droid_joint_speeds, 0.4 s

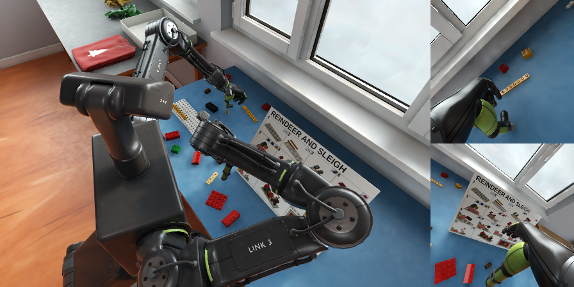R joints 114 12 -81 133 85 -103 119, 296 12 258, 0 0 -100, 100 0 0, 96, tips 15 -12 123, 21 106 124, 4 106 125, -13 107 122, -28 104 102. L joints -43 129 -11 93 45 0 89, 478 502 51, -1 -1 -100, -99 -12 1, 15, tips 17 -26 107, 18 -69 108, 7 -43 75, -10 -40 66, -22 -39 59. Torso joints 326. Base. Camera 89 -373 875, 20 63 -75, 94 -33 -2

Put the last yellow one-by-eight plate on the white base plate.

[0.00, -0.01, 0.00, 0.00, 0.00, 0.00, 0.01, 0.00, 0.000, 0.000, 0.000, 0.000, 0.000, 0.000, 0.000, 0.000, 0.000, 0.000, 0.000, 0.000, 0.000, 0.000, 0.000, -0.47, 0.39, 0.20, -0.39, 0.21, 0.20, 0.21, 0.84, 0.000, 0.000, 0.000, 0.000, 0.000, 0.000, 0.000, 0.000, 0.000, 0.000, 0.000, 0.000, 0.000, 0.000, 0.000, 0.000, 0.000, 0.000, 0.000]
